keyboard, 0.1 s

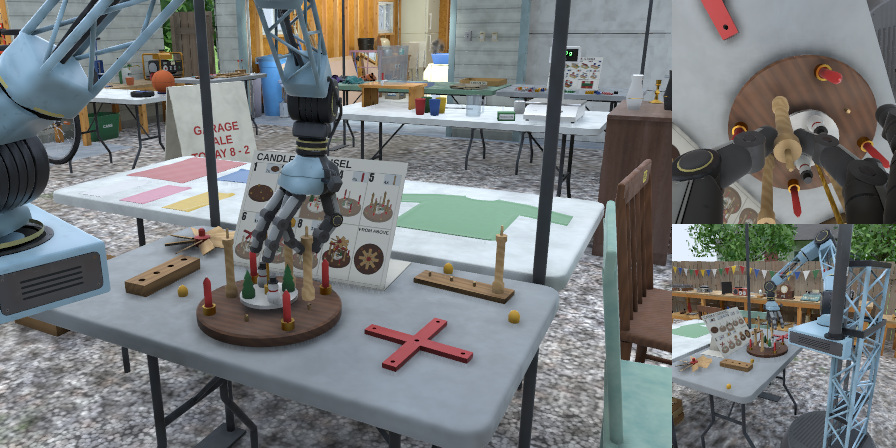R -61 410 1174, -7 100 -4, -88 -8 -48, 9, tips 0 -16 174, 30 95 176, 0 16 176, -30 95 176. Base. Camera 578, 0 30 95, 100 1 0

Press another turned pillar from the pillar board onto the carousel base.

> d1 f3 w2 x9
